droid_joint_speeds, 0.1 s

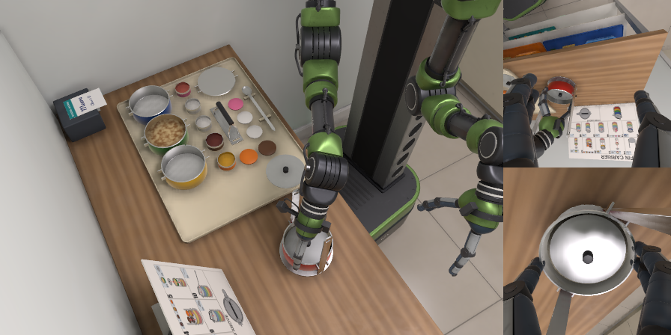R joints -50 36 56 -19 -56 -150, 523 268 65, -1 0 -100, -90 -44 1, 118, tips 0 -68 146, 12 67 147, -12 67 147. L joints 58 -8 137 16 -85 -161, 343 477 203, 38 -19 -91, 45 89 0, 126, tips 0 75 145, 12 -74 147, -12 -74 147. Torso joints 658. Base. Camera 879 571 1139, -30 -44 -85, -79 62 -4

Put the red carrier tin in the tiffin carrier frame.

[0.00, 0.01, -0.07, -0.02, 0.06, 0.03, 0.18, 0.000, 0.000, 0.000, 0.000, 0.000, 0.000, 0.000, 0.000, 0.000, 0.00, 0.00, 0.00, 0.00, 0.00, 0.00, 0.00, 0.000, 0.000, 0.000, 0.000, 0.000, 0.000, 0.000, 0.000, 0.000, 0.000, 0.000, 0.000, 0.00]
